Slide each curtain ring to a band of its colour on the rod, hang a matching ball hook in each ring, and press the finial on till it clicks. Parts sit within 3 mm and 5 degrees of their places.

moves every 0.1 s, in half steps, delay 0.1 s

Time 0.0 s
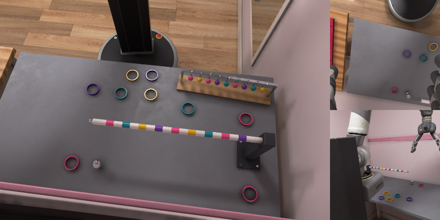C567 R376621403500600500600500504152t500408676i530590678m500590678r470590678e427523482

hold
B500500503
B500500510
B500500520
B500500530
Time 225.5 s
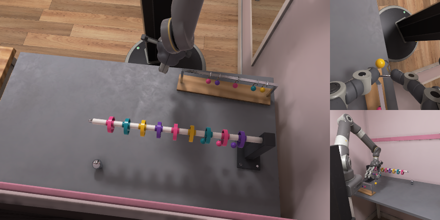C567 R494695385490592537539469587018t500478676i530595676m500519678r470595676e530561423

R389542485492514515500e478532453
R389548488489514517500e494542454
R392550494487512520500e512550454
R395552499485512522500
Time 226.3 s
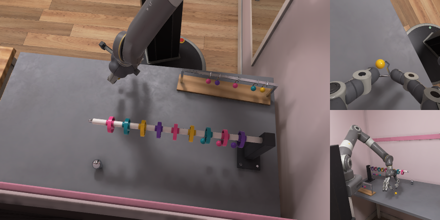C567 R449718383470592526560497580018t500478676i530595676m500519678r470595676e529584402

R504556487496500507500e512544478
R523538481
R532526480
R529524480
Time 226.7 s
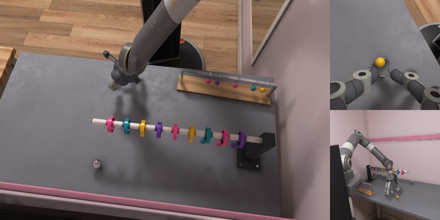C567 R451726380467591525560500580018t500478676i530595676m500519678r470595676e531591399

R526526480
R525528482
R518522486
R508510494
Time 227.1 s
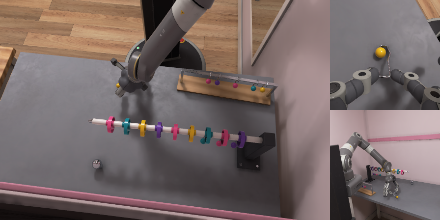C567 R457732376467591525560500580018t500478676i530595676m500519678r470595676e534596398

hold
hold
Rt500506498m500491497
R499498501t500502499m500497499
R497496500t500499500m500501500
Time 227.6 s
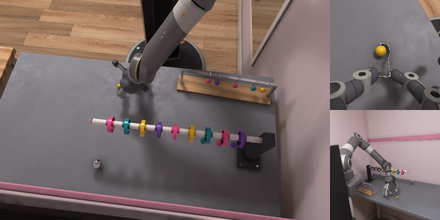C567 R457733375467591524560500580018t500478676i530595676m500519678r470595676e535597398

R497496500t500498500m500502500
R494490503501502499500t500497500m500503500
R492482506504506498500t500496500m500504500
R488486508508510500500t500492500i500514492m500508500r500515492
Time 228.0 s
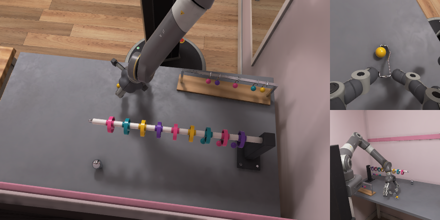C567 R457731376468591526561499579023t500476676i530595676m500522678r470595676e534596398

R486496506513514498500i500520489r500517491
R486502506513514498500i500520488r500517490
R487502505508510500500i500516489r500516489
R493500505i500510492r500513490
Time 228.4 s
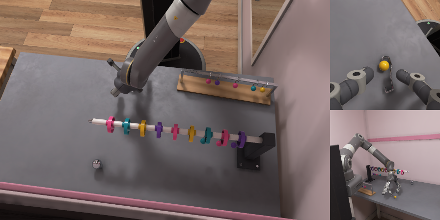C567 R454730378472589536568492573037t500469676i530615665m500529678r470612667e531599395

R499500501501502499500i500507494r500509492
hold
Ri500504497r500505496
R499502501500498500500r500503497
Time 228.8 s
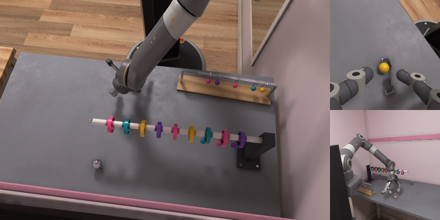C567 R453730378473589537569491572038t500468676i530622660m500530678r470620662e529600394

R497516503500496500500i500502498
R495532506500494500500r500505496
R492536509r500505496
R492530512500498500500
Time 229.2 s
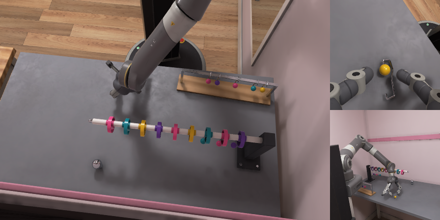C567 R452735379472589537567491574038t500468676i530625657m500530678r470622660e529604393

R496516507r500503497
hold
hold
hold
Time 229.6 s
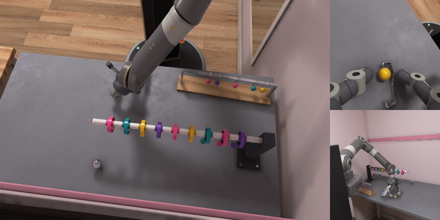C567 R451737380471589536567491574038t500469676i530625657m500530678r470625657e529605392

Rt500503500m500496500
Rt500504500m500495500
Rt500504500m500495500
Rt500504500m500495500
Rt500504500m500495500
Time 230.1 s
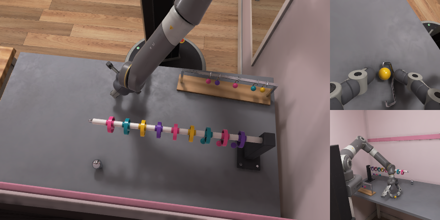C567 R452737380471589536567491574029t500473676i530625657m500524678r470625657e529605392

Rt500504500m500495500
Rt500504500m500495500
Rt500504500m500495500
Rt500504500m500495500
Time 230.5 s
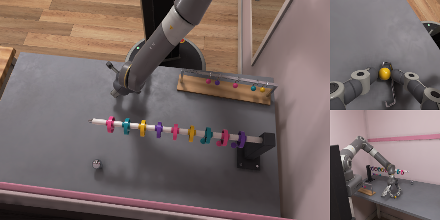C567 R452737380472589536567491574019t500476675i530625657m500519678r470625657e528605392

Rt500504500m500499500
Rt500501499i500499501m500496498r500499501
Rt500505498i500494505m500489496r500494505
Rt500508496i500493506m500483493r500493506
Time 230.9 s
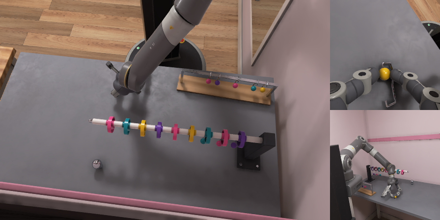C567 R452737380471589536567491574016t500478676i530624657m500518678r470624657e528605392

Rt500509497i500492506r500492506
R500496500t500510497i500492506r500492506
R500474500497500497500i500492506r500492506
R501448499493502496500i500492505r500492505
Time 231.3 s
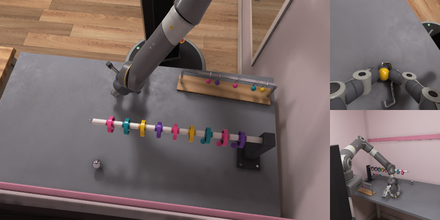C567 R452737380472589536566491574014t500479675i530614665m500516677r470615665e529605392

R503432497483508489500i500492505r500492505e469412528
R506426497475512480500i500492505r500492505e447390538
R506422497469516475500i500492505r500492505e441386549
R508420497466516475500i500492505r500492505e435388560
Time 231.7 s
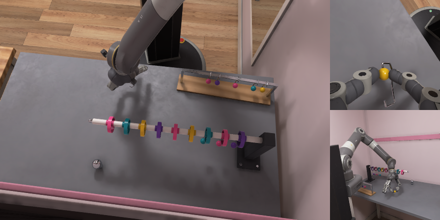C567 R453721379484596523571495571014t500479675i530605672m500516677r470605671e523587399

R515420492465516473500i500494503r500493504
R519420488466516472500
R527426482465516470500
R541432475466514469500i500498501
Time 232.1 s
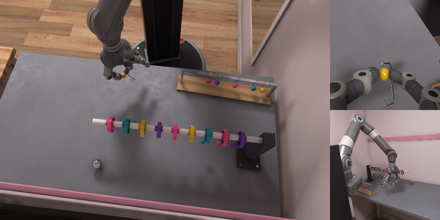C567 R457704376505600497578498562014t500479675i530597675m500516677r470597676e508563414

R555440466466512469500
R567450459465510468500
R578460452467508468500
R585470448469508469500
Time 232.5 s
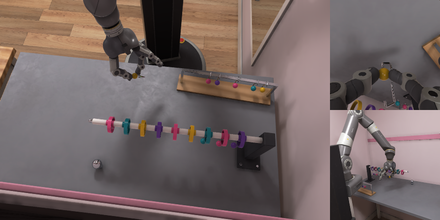C567 R473690366528590467583494555014t500479675i530596676m500516677r470597676e496549432

R591482445470506470500
R594490442472502472500
R593498439473502473500
R592508438475504474500
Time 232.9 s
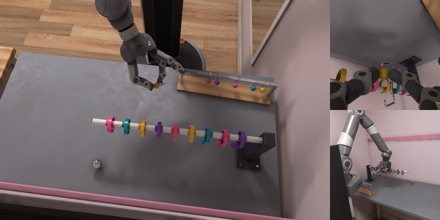C567 R493687353543574448584489554014t500479675i530596676m500516677r470597676e494551429

R591520439476506476500
R585532437475508477500
R578548436474510481500e508572418
R569564436477512484500
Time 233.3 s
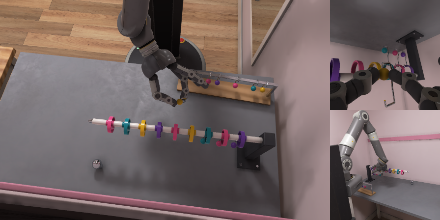C567 R512692338550556434585485551014t500479675i530596676m500516677r470597676e494562415

R557576441481514488500
R543582447483514492500
R529574459487512494500
R519560474491510498500
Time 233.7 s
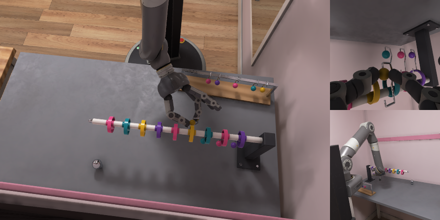C567 R521706327547545424588485545014t500479675i530596676m500516677r470597676e495577402

R508534488496506499500
R506514497
hold
hold
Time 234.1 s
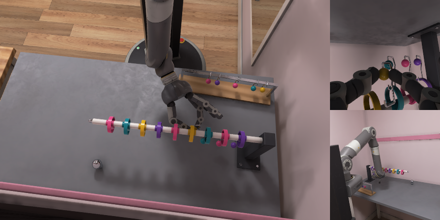C567 R522712324544542421589485542014t500479675i530596676m500516677r470597676e496586396

hold
hold
R499500486500504500500
R497500470499508499500
R498500466499508499500
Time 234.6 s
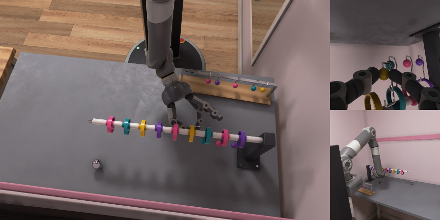C567 R522712322543542420590485541014t500479675i530596676m500516677r470597676e496586396

R496500469500508500500
R490498478499508499500
R485498489500504497500
R481500497500502497500
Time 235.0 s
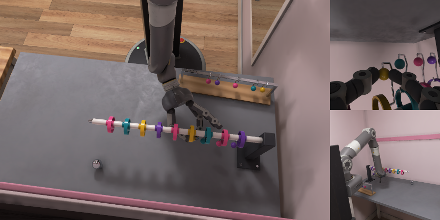C567 R520712316539541417592484535014t500479675i530596676m500516677r470597676e497588395

R480500501498500496500
R487506502500500494500
R494514500500500494500
R499518501498500496500t500510496i500499500m500486495
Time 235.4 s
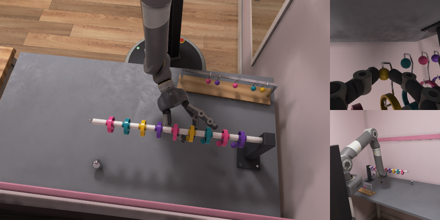C567 R517713316540539417592481535014t500479675i530596676m500516677r470597676e494589395

R500516500498500496500
R501510501
hold
R500500500
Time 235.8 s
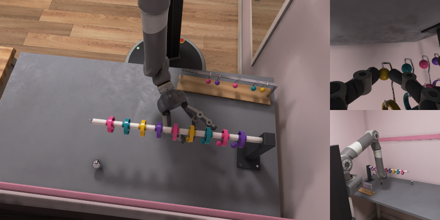C567 R517716316541538417591479535014t500479675i530594676m500516678r470597676e492593393

hold
Rt500507497m500489496
R499500501t500503499m500496499
Rt500499500m500501500
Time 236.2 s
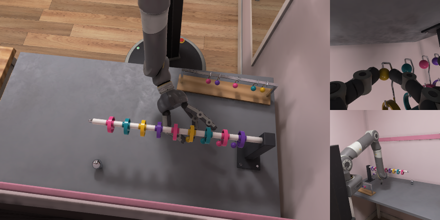C567 R517716316541538417591479535014t500479675i530594676m500516678r470597676e492593393

R499500501t500498500m500502500
R499498504t500496500m500503500
R491490519t500495500m500504500
R486484533501498499500t500492500i500515492m500509500r500513492
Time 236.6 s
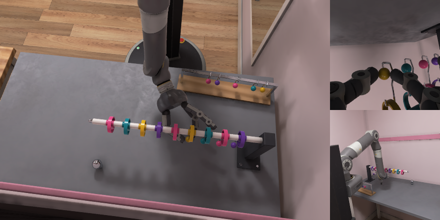C567 R517716317541538417591480535020t500476675i530594676m500519678r470597676e491593393

R491476549503488500500t500495501i500520489r500517490
R500470559506478503500i500523486r500516490
R513464563509466505500t500498500i500516489r500516489
R523464564512458508500t500499500i500510492r500512491
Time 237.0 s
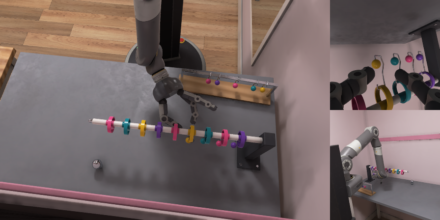C567 R516710329549541423587479545034t500470676i530616664m500527678r470613666e489586397

R527470562515454511500i500505495
R527476560516454512500i500503497r500504497
R525482555518456513500i500504496
R525488553518456516500i500503497
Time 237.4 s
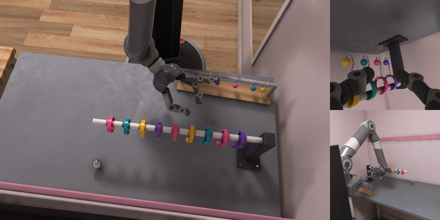C567 R523704345569554451567479571035t500470676i530620661m500528678r470623658e493573405

R526494548518458519500
R526498543521460522500
R526500540522462523500i500503497e560484514
R526498540522464526500i500503497
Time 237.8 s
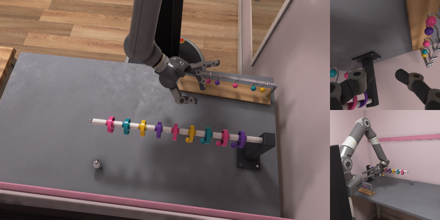C567 R527703354570568478549477584035t500470676i530619662m500528678r470624657e500569408

R529498537524466530500i500506495
R528496534521468533500i500507494
R530498535519472536500i500507493
R532500540513474539500i500503497
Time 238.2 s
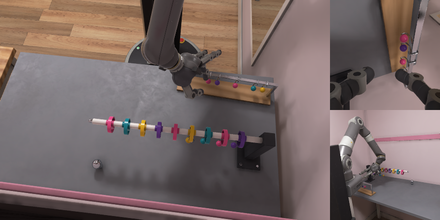C567 R534703365552585509532471590035t500470676i530623658m500528678r470624657e518565414

R535502542508474542500i500502498
R535502542506474544500i500503497
R533502538503478541500i500504496
R531504534500480535500i500504496
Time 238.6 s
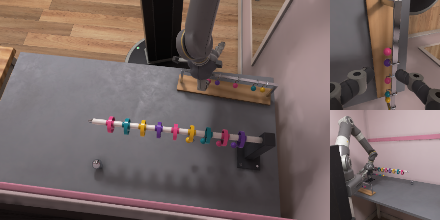C567 R539703373525595519524475594035t500470676i530622660m500528678r470624657e532563422

R524504530500484530500
R518502522500488521500i500503497
R510502509501494511500
hold
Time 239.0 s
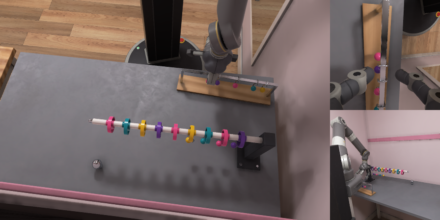C567 R543704379504598521518479596035t500470676i530621660m500528678r470624657e546564431

hold
Ri500503497
R500502500
R499516501
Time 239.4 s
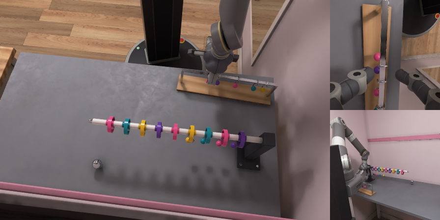C567 R543704379504598521518479596035t500470676i530620661m500528678r470624657e546564431

R499532501i500503497
R500540500
R500536500i500503497
R499520499i500503497
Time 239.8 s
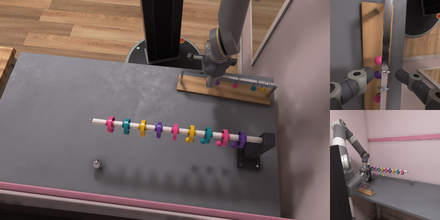C567 R543712379504598521518479596035t500470676i530618663m500528678r470624657e548568427

R500506500i500503497
Ri500503497
hold
Rt500504500i500509493m500495500
Rt500505500
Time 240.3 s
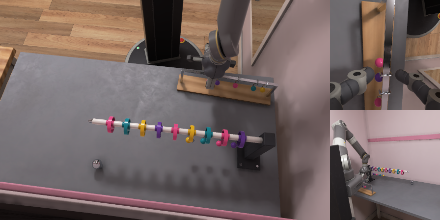C567 R543713379504598521518479596035t500470676i530616665m500528678r470624657e548569426

Rt500505500m500494500
Rt500505500m500494500
Rt500505500m500494500
Rt500505500m500499500
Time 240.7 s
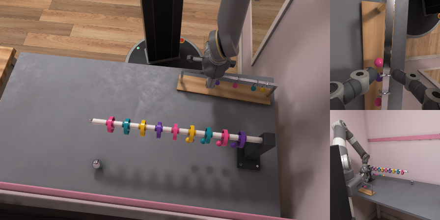C567 R543713379504598521518479596024t500475676i530623658m500522678r470624657e548569426

Rt500505500
Rt500502499i500501499m500494498
Rt500504498i500498502m500488496r500495504
Rt500506497i500493506m500484494r500493506
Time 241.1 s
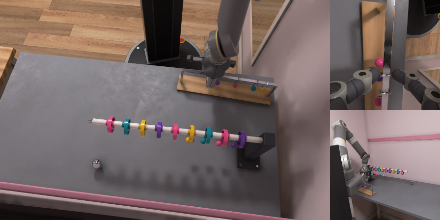C567 R543713379504598521518479596020t500478676i530623658m500521679r470624657e548569426

R500496500i500491508m500486495r500492506
R501482499507500498500t500507497i500490508r500492506
R500468500517500496500i500492506r500492506
R501468511525500496500i500494504r500492505
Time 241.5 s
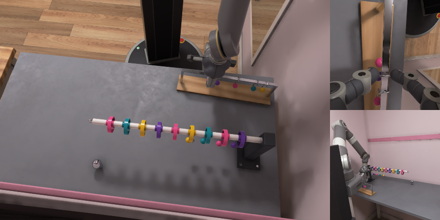C567 R544711379505597523518477596018t500478676i530614666m500519678r470616664e548569426

R503470524527500495500r500492505
R504456522520500496500r500492505
R501434514513500498500i500496502r500492505
R499418504506498500500i500495503r500492505
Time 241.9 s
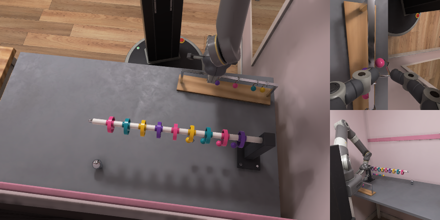C567 R544701383508591540517460590018t500478675i530608670m500519678r470605671e543566426

R493418493500494503500i500495503r500493504
R469456472491482510500i500495503m500488496
R441500452482470516500
R422522440478468518500
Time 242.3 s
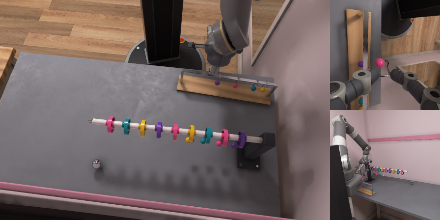C567 R541688381502593538512462592018t500478675i530603673m500519678r470598675e541561431

R411524435477470517500
R402520435478474515500
R399520435478480512500
R401526437479482511500e510524480
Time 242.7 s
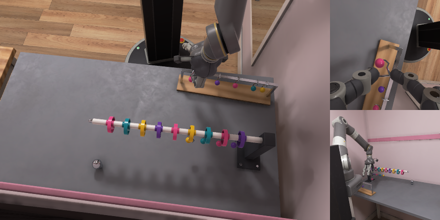C567 R522692367484596521495478597018t500478675i530601674m500519678r470597676e543563428

R401536442478480512500e532540477
R408554449478474515500e539548476
R419570456477470519500e540556471
R432586465478468521500e535560470
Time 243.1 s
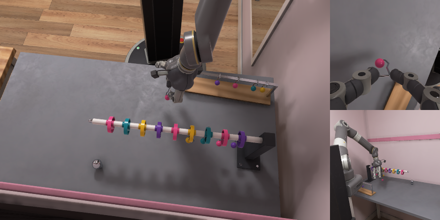C567 R500700354474597504480491598018t500478675i530600674m500519678r470597676e547571422

R449594478480470519500e535566470
R476586494487480515500
R503570506493490507500
R522550512
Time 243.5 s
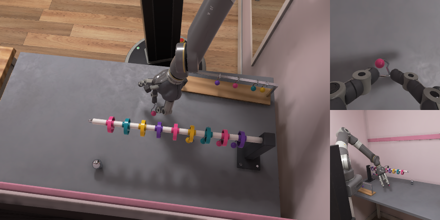C567 R490719348463592486462499592018t500478675i530600674m500519678r470597676e553585415

R529532516
R535524515
R533526514
R527528511
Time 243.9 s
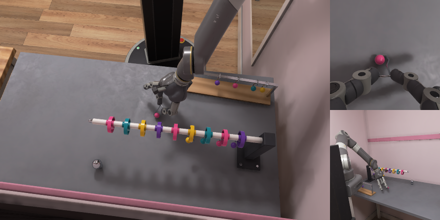C567 R497728352463591484460500592018t500478675i530600674m500519678r470597676e559591416

R523526510
R515516508
hold
hold
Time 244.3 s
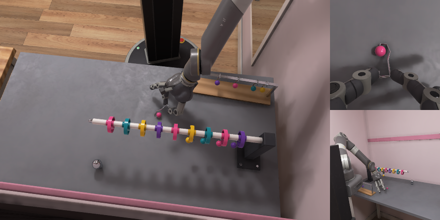C567 R501733353463591484460500592018t500478675i530600674m500519678r470597676e562593417

hold
Rt500506498m500491497
R499498499t500502499m500497499
Rt500499500m500501500
R499496499t500498500m500502500
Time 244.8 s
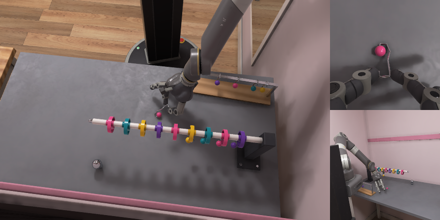C567 R501733353463591484460500592018t500478675i530600674m500519678r470597676e561593417

R496488496501502501500t500497500m500503500
R491482495502506504500t500496500m500504500
R488488492505510507500t500492500i500512493m500508500r500513492
R487496491508514510500t500494500i500514491r500517490
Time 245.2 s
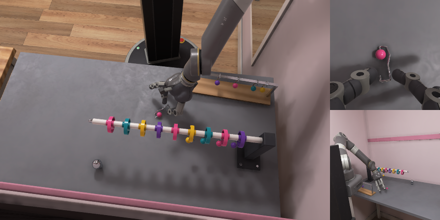C567 R500730353461591485462499593025t500475675i530600674m500523678r470597676e563594418

R487500491508512510500i500512492r500516490
R490502493505510507500t500498500i500509493r500516489
R494500497503506503500i500510492r500512491
R499500499i500509492
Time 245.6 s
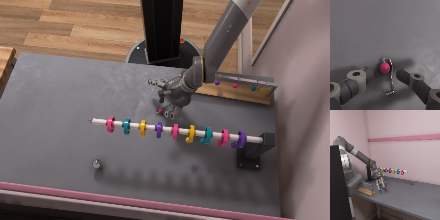C567 R497730351455589494472492596037t500469676i530616664m500529678r470618662e567602417

Ri500507494r500504497
hold
R499504501
R496518502500498500500
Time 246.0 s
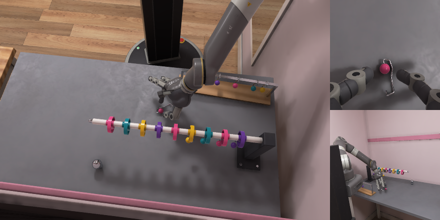C567 R497730351455589495472491596038t500469676i530625657m500529678r470624658e566602417

R493532502500494500500r500501499
R489534501
R487528499
R492518500
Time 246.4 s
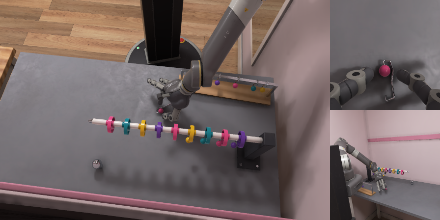C567 R495736351455589494470491595038t500469676i530625657m500529678r470625657e565606414

hold
hold
R500500500t500503501m500495500
Rt500504501
